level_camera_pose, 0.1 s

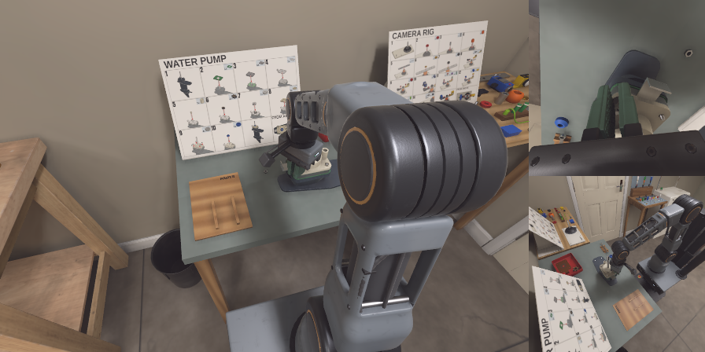R 85 491 455, 0 100 0, -73 0 68, 9. Base. Head -14 49. Camera 590, 0 75 66, 100 0 0
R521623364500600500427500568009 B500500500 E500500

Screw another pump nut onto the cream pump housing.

R521623366500600500472500596000
